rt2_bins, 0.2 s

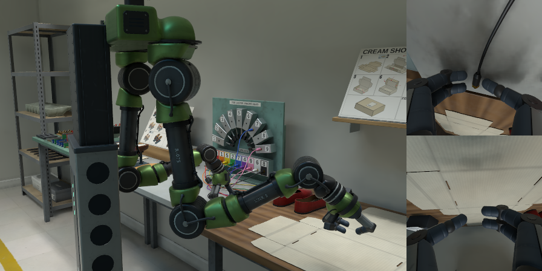R 516 -440 124, 55 20 -81, -35 94 0, 23, tips 0 -20 130, 12 20 130, -12 20 130. L 424 164 9, -4 -33 -94, 93 33 -15, 23, tips 0 21 130, 12 -19 130, -12 -19 131. Base. Camera -255 -1171 564, 40 90 -17, 92 -40 -1

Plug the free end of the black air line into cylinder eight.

0 128 128 128 128 128 128 209 128 128 128 128 128 128 128 128 128 128 128 124 127 128 127 208 128 128 128 128 128 128 128 128 128 128 128 128
